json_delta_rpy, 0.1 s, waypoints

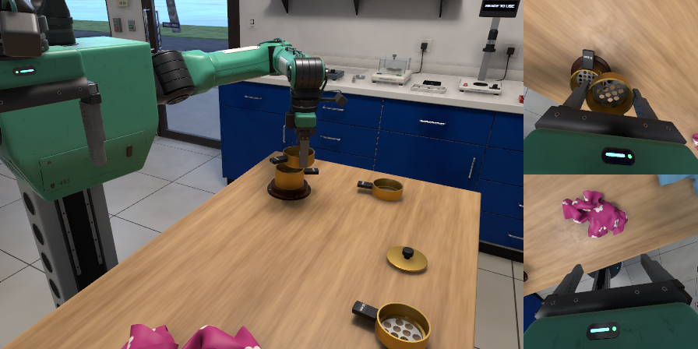R 488 -212 329, 0 0 -100, 0 -100 0, 110. L 393 407 127, 1 -1 -100, 65 -76 2, 80. Base. Camera 900 -332 497, -59 68 -43, 75 66 0

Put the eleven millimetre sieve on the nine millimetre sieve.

{"right": {"position": {"x": 0.0, "y": -0.5, "z": -0.1}, "rotation": {"roll": 0.0, "pitch": -0.1, "yaw": 0.0}}, "left": {"position": {"x": -34.0, "y": 20.7, "z": 4.0}, "rotation": {"roll": 0.4, "pitch": 0.4, "yaw": -6.2}, "grip": 0.54}, "base": {"forward": 0.2, "left": -0.5, "turn_left": 0.0}}
